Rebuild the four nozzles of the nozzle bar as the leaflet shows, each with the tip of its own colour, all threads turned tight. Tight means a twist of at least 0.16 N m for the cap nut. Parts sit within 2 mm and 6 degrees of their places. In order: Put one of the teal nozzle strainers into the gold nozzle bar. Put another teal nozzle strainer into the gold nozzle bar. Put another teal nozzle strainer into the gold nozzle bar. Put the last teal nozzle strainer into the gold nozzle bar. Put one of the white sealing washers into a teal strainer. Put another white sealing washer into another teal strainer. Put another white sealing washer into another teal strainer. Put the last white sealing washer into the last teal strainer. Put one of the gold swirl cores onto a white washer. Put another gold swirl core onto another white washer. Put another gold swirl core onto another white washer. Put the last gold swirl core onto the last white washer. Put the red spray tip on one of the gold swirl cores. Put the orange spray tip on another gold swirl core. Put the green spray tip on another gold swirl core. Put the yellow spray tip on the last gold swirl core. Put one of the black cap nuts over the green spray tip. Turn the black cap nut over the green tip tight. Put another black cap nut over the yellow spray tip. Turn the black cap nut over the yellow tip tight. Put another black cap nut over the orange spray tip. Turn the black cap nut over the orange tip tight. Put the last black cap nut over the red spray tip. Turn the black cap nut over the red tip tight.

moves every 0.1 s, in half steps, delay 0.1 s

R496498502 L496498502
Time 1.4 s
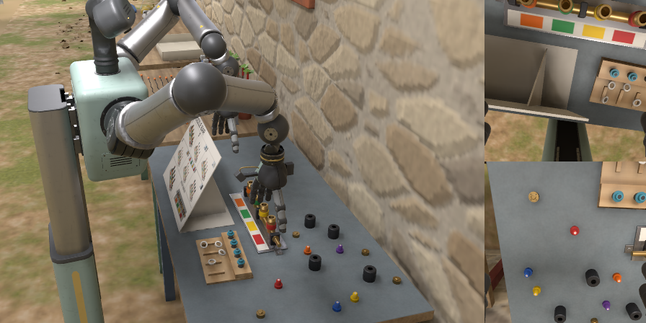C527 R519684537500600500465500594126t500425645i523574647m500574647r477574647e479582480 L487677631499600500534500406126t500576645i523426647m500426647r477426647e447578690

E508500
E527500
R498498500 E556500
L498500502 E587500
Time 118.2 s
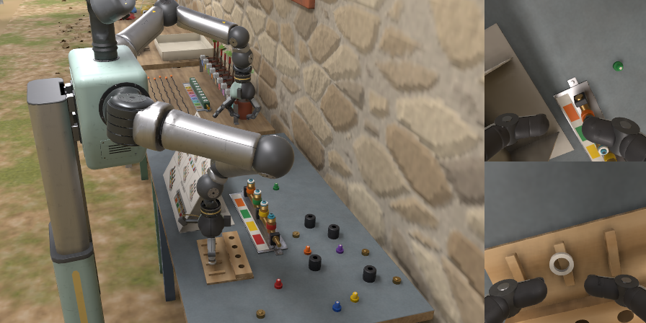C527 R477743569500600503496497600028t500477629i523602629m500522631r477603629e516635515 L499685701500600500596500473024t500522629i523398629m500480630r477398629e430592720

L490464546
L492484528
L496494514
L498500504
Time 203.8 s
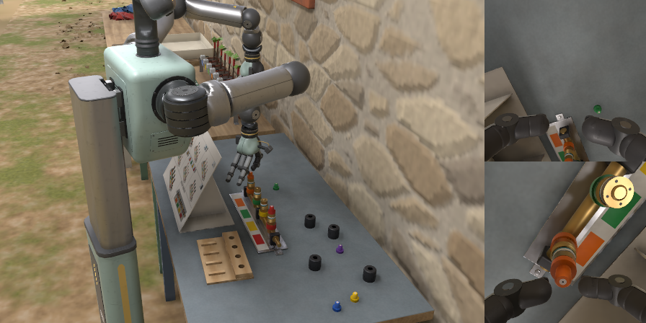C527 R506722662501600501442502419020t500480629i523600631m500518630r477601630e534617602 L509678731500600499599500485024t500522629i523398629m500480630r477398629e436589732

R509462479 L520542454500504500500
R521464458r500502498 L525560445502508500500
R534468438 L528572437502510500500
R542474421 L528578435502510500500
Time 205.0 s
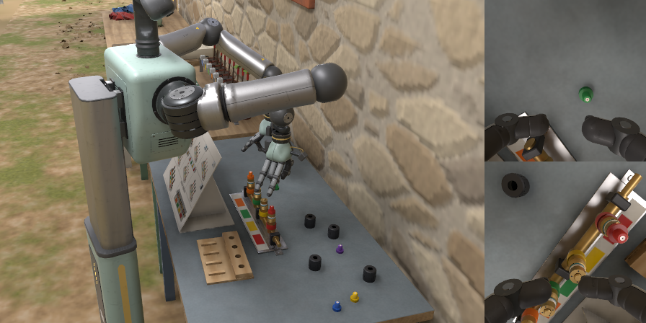C527 R531708617500600501442501419020t500480629i523600631m500518630r477601631e550604556 L526725695497600501594503466024t500522629i523398629m500480630r477398629e468610720

R548486409e492492400 L518580456500508500500
R547486411498500500500e488496406 L512568467500506500500
R547486411e481498407 L506554481
R547486411e475500410 L503534492500502498500
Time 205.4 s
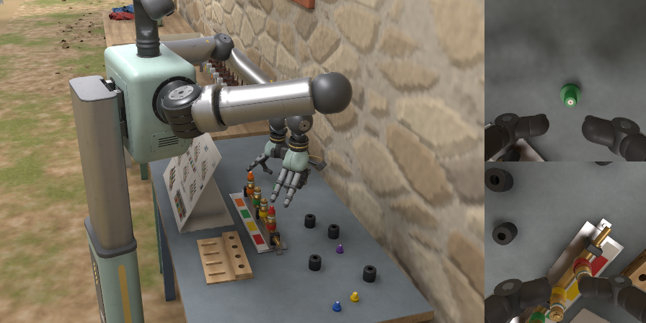C527 R543705597500600501442501419020t500480629i523600631m500518630r477601631e549602532 L530742686496600501592504460024t500522629i523398629m500480630r477398629e478622711

R547488411e470504414 L498518500
R545490415e469508422 L498506500
R542494419498500502500e470508430
R535500432
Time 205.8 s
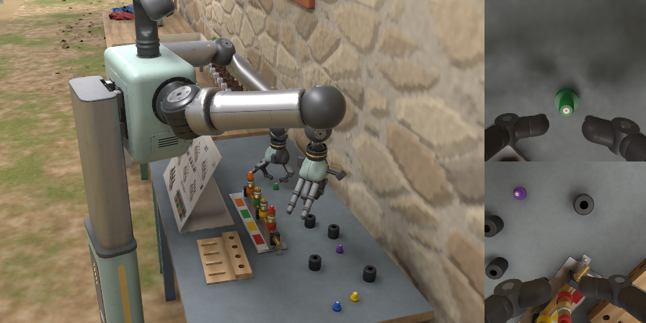C527 R553703577500600501442501419020t500480629i523600631m500518630r477601631e542603512 L531746685497600502592503460024t500522629i523398629m500480630r477398629e480626709

R526504451
R516506472
R505508491
R500504498
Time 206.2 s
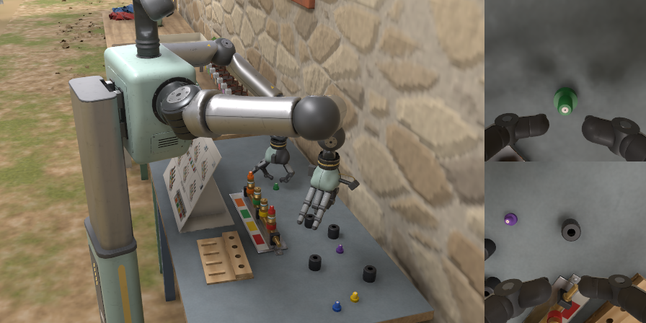C527 R559705567499600500442500419020t500480629i523600631m500518630r477601631e537606503 L531746685497600502592503460024t500522629i523398629m500480630r477398629e480626709

hold
hold
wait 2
R496498501
R494498503 L496498503
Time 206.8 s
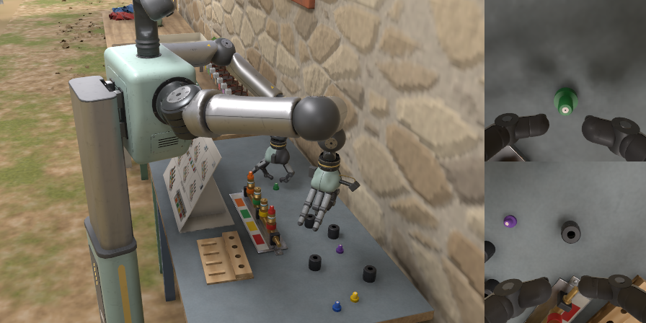C527 R559705567499600500442499419020t500480629i523600631m500518630r477601631e537606503 L531746685497600502591503460024t500522629i523398629m500480630r477398629e480626709

hold
R496496503
hold
hold
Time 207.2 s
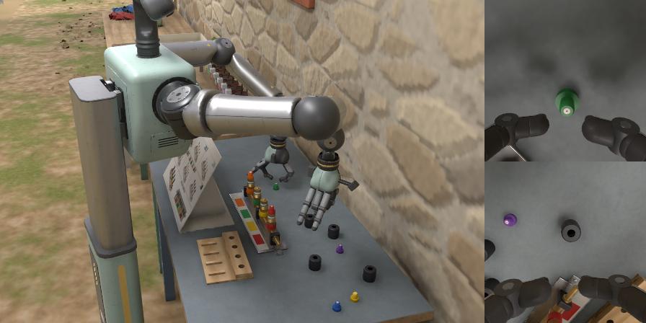C527 R558705568499600500442499419020t500480629i523600631m500518630r477601631e537606503 L530745685497600501591503460024t500522629i523398629m500480630r477398629e479626710

L498510502
L498520502
L496524500
L496526500
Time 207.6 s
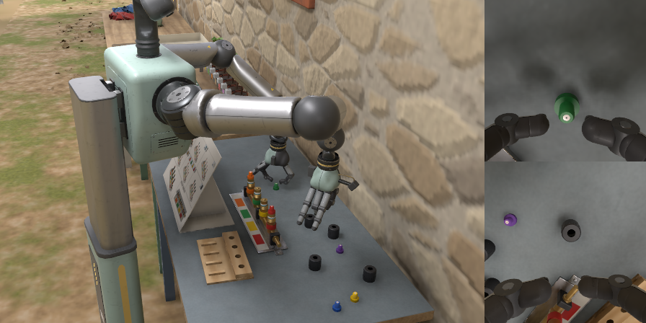C527 R559705568499600500442499419020t500480629i523600631m500518630r477601631e537606503 L530748685497600501591503460024t500522629i523398629m500480630r477398629e480627709

L498520502
L498510502
hold
hold
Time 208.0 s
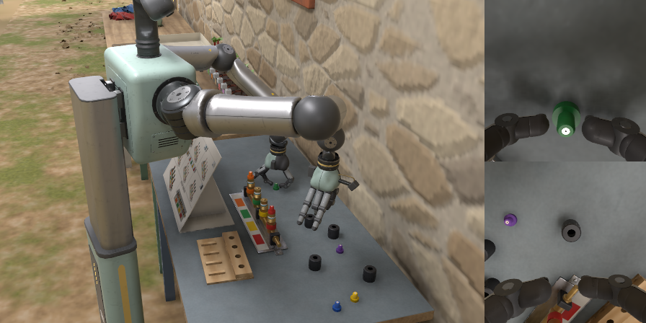C527 R559705568499600500442499419020t500480629i523600631m500518630r477601631e537606503 L530752685497600501591503460024t500522629i523398629m500480630r477398629e480631708

Lt500498500m500501501
Lt500495500m500504501
hold
Lt500496500m500505500
Lt500497500m500506500
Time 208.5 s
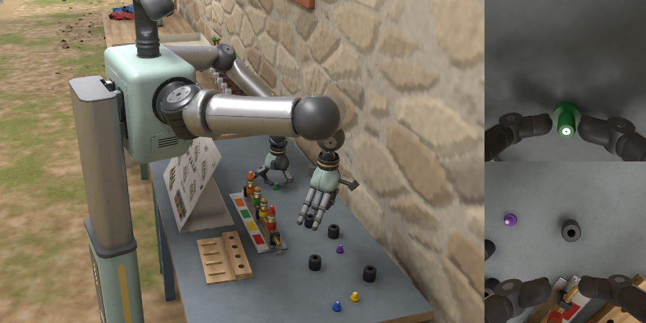C527 R559705568499600500442499419020t500480629i523600631m500518630r477601631e537606503 L530752685497600501591503460018t500518629i523398629m500483631r477398629e480631708

Lt500497500m500506500
Lt500497500m500505500
Lt500501499m500501499
Lt500499498i500501501m500503497r500501501
